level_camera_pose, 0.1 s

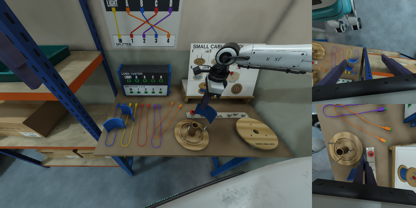R 240 393 365, 0 100 1, 26 -1 96, 6. L -307 115 154, 0 100 0, -96 0 -28, 128. Base. Camera 519, 0 72 70, 100 0 0
R560598341500600501526499596006 L423529288500600500404500472128 B500500500

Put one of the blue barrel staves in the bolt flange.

R557601333500600500548500588000
